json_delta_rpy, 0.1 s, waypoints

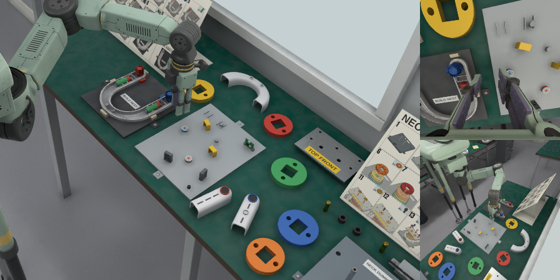R 703 -87 65, -2 0 -100, -12 -99 0, 34. Base. Camera -10 -937 1093, 49 48 -73, 77 -63 10

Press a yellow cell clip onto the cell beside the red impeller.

{"arm": {"position": {"x": 48.0, "y": -74.0, "z": -9.3}, "rotation": {"roll": 0.1, "pitch": -1.1, "yaw": -10.5}}, "base": {"forward": -0.1, "left": -0.4, "turn_left": 0.0}}
